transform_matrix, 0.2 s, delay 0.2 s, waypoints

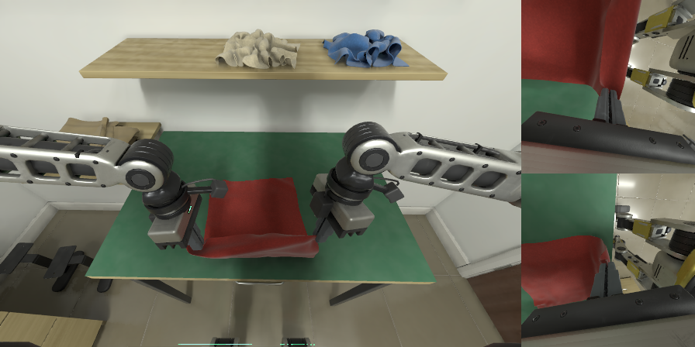R 278 -124 961, -22 14 -97, -95 -24 18, 2. L 268 135 941, -18 -14 -97, -98 1 18, 2. Base. Head 0 50. Camera 117 0 1350, 64 0 -77, 0 -100 0
right matrix: 0.207 -0.954 -0.216 0.278 -0.961 -0.240 0.138 -0.124 -0.184 0.179 -0.966 0.961; gripper: 0.002
left matrix: 0.018 -0.984 -0.179 0.268 -0.991 0.007 -0.135 0.135 0.134 0.180 -0.974 0.941; gripper: 0.002
base: 0.000 0.000 0.000
head: 0.002 0.872

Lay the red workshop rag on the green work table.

right matrix: 0.204 -0.950 -0.236 0.268 -0.961 -0.240 0.137 -0.126 -0.187 0.199 -0.962 0.942
left matrix: 0.019 -0.980 -0.198 0.251 -0.990 0.009 -0.139 0.134 0.138 0.199 -0.970 0.922; gripper: 0.000
base: -0.001 0.000 0.000
